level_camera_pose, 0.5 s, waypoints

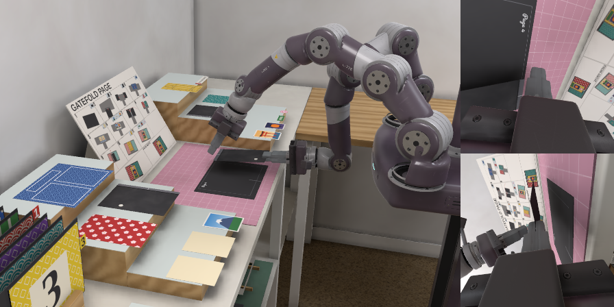R 125 662 1442, -97 10 24, 9 100 -2, 0. L -41 618 1394, -45 89 10, -86 -46 20, 0. Base. Camera 713, 1 41 91, 100 -2 0
R531665610403510524509600498000 L490655599455589510414454520000 B500500500

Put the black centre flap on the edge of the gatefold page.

R528669592403509523509600499000 L490655598455589510414454520000
